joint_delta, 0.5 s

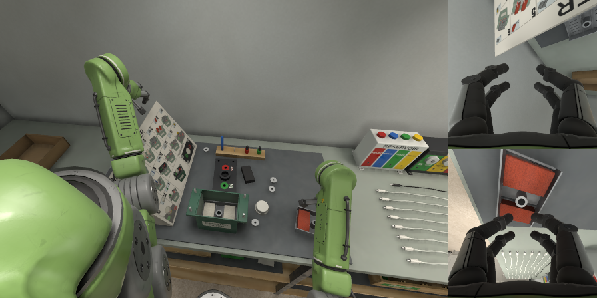R joints -15 3 33 82 99 151 98, 523 -151 892, 13 -26 -96, 90 43 0, 29, tips 18 -22 146, 18 22 146, -18 22 146, -18 -22 146. L joints 45 3 80 51 143 114 81, 497 615 1135, 46 45 -77, -88 36 -31, 46, tips 18 31 147, 18 -31 147, -18 -31 147, -18 31 147. Torso joints 715. Base. Camera 104 38 1560, 60 31 -74, 46 -89 0

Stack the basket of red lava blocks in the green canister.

R490517406527588396605501t500500500i500500500m500500500r500500500 L500500500500500500500501t500500500i500500500m500500500r500500500 B500500500
